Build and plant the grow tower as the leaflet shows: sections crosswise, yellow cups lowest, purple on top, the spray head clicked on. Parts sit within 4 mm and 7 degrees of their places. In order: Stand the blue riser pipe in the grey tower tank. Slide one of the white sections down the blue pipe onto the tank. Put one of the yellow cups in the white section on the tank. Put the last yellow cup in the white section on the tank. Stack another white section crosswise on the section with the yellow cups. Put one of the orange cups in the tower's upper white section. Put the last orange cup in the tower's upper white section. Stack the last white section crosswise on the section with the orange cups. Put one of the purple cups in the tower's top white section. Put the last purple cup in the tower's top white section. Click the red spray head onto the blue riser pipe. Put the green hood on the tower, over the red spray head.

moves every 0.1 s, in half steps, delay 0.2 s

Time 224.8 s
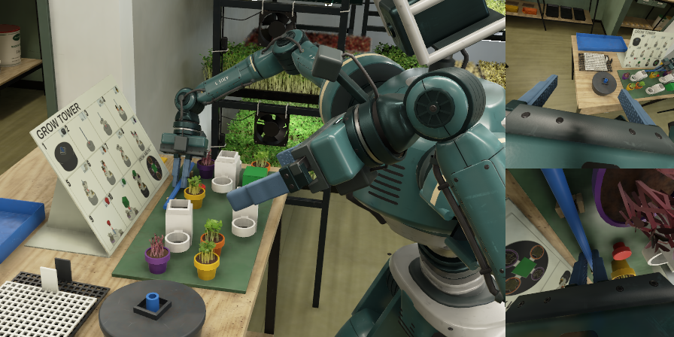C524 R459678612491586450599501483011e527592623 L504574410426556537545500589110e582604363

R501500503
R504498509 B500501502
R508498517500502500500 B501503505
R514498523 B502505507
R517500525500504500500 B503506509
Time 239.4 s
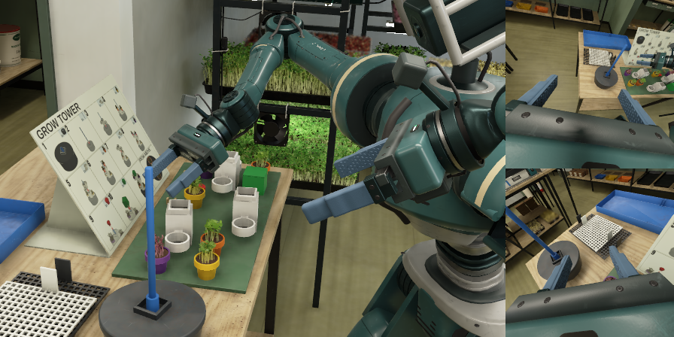C524 R456629520434550444436501577068e524584617 L521574405423556531537500593110e603603365

R449502593503504499500
R460508595501506498500
R467512606503510499500
R482518612504514498500
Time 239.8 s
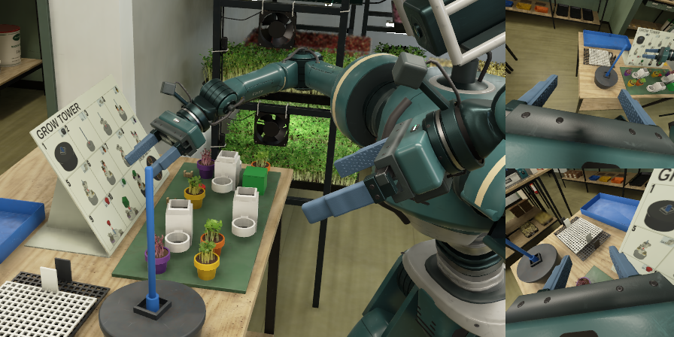C524 R446630540433550446438502579068e536608622 L521574405423556531537500593110e603603365

R497518614505518496500
R514522610505522496500
R528526610505526496500e575554490
R544528603503528495500e584548486
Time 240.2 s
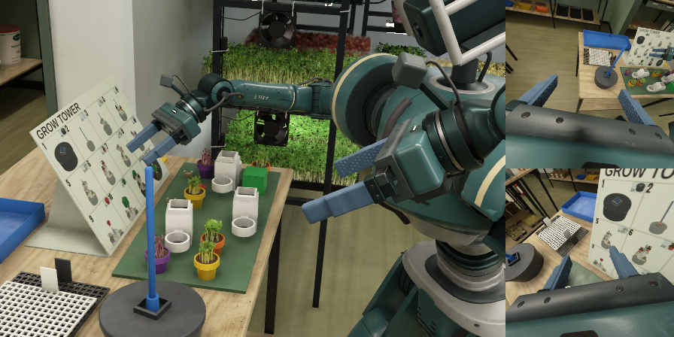C524 R445634563428553455448502585068e549624621 L521574405423556531537500593110e603603365

R556528596503528495500e587542481
R564530590503530495500
R570530584504532493500
R574530582504532493500
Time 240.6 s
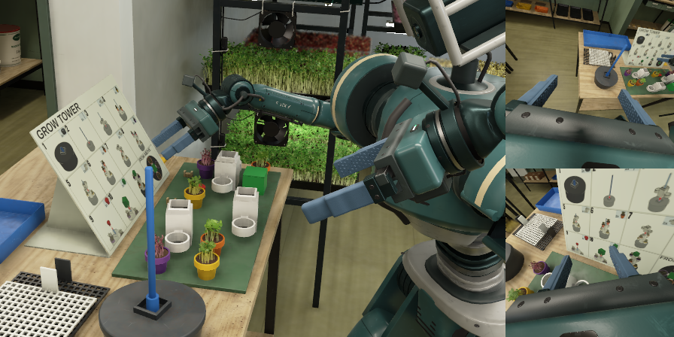C524 R456640584423556471466502594068e567634617 L521574405423556531537500593110e603603365

R577530581504532493500
R580532580503532492500e590510462
R576530578501530494500e576518453
R573530579501530494500e564530443
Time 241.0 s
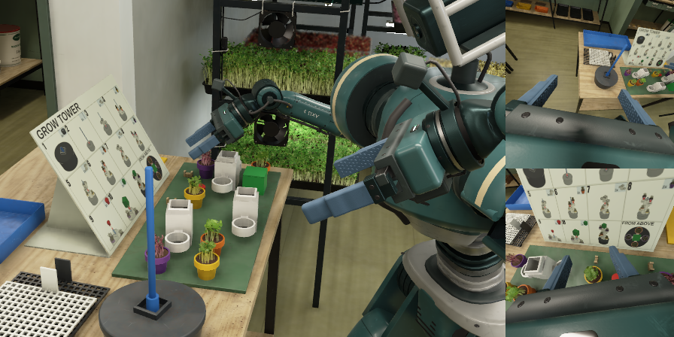C524 R472647601421561490488501599068e586638609 L521574405423556531537500593110e603603365

R571528575500528493500e553526446
R563526565500526493500e547508459
R553522554500522496500
R540516541500516496500
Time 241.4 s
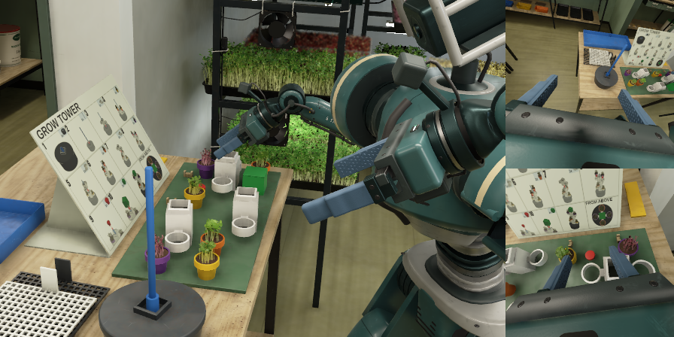C524 R487653616424564506508501600068e598643599 L521574405423556531537500593110e603603365

R529512530499512497500e513510480
R515508517e502514485
R505502508e498510492
hold
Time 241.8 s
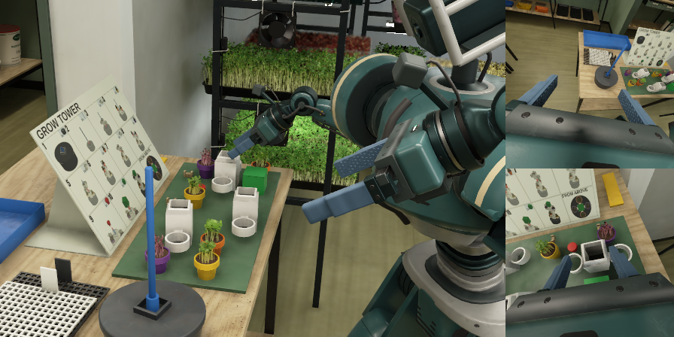C524 R494656623426566512517501598068e602644594 L521574405423556530537500593110e603603365

R500500500
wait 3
R501502498
hold
hold
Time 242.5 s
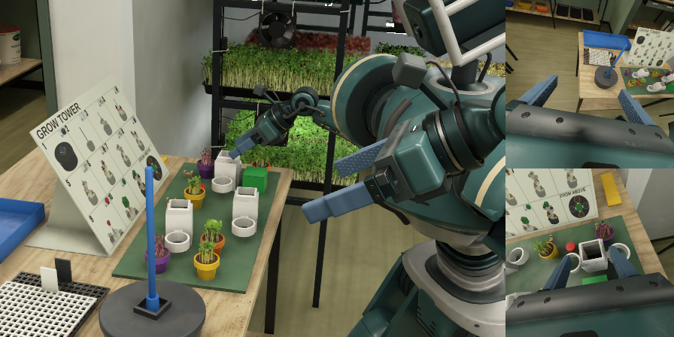C524 R494656623426566512517501598068e602644594 L521574405423556531537500593110e603603365

hold
Re492512495
R499498502e474538477
Re458558462
Re448564456
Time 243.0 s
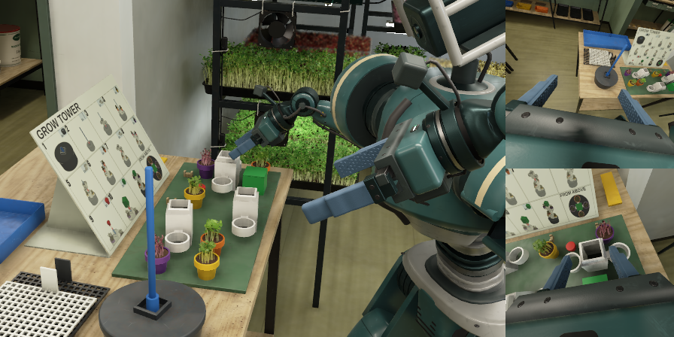C524 R494656623426566512517501598068e600648592 L521574405423556530537500593110e603603365

R500500500501502498500e443560455
Re439554457
R499498502e435548457
Re432542458
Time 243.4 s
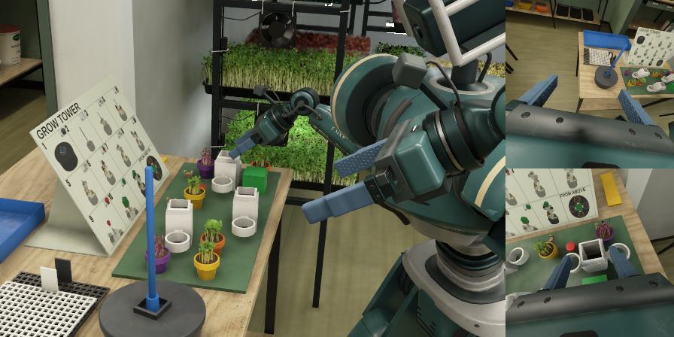C524 R494656623426566513518501598068e588660583 L521574405423556530537500593110e603603365

Re428538457
Re425532458
R501500503e424526460
Re423520461
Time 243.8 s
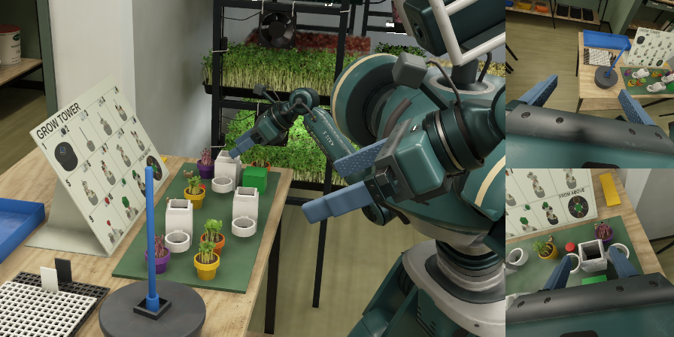C524 R494656623426566513517501598068e574668574 L521574405423556530537500593110e603603365

Re433514468
hold
hold
hold
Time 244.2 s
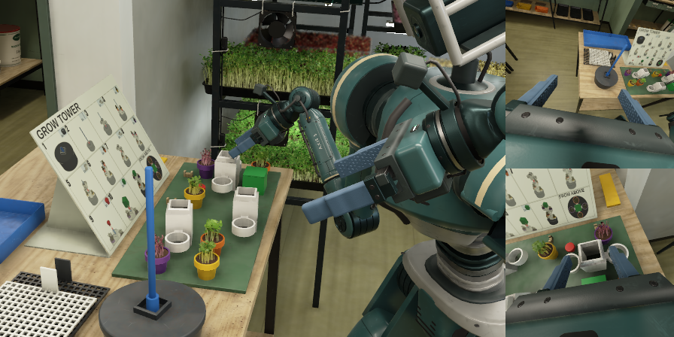C524 R493656623426566512517501599068e561670568 L521574405423556530537500593110e603603365

R496510500
R490522501
R487534502500498500500
R485536502
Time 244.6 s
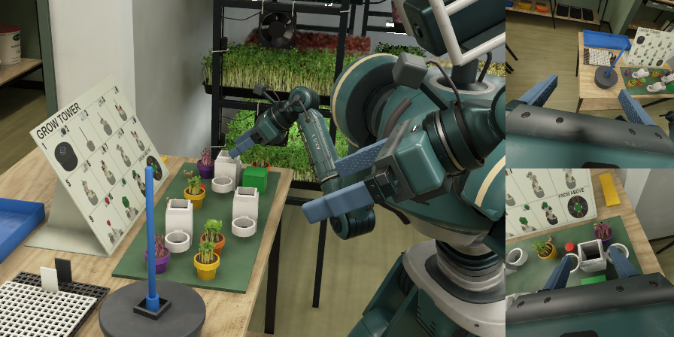C524 R493657623426566512517501598068e562671567 L521574405423556530537500593110e603603365

R483534504e494504482
R485528502
R487520502
R492514502
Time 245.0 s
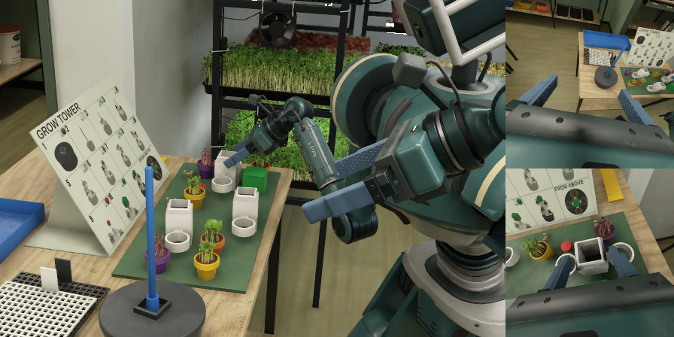C524 R490664623426566512516501599068e561671564 L521574405423556530537500593110e603603365

hold
hold
R500500500
R500500500500500500477
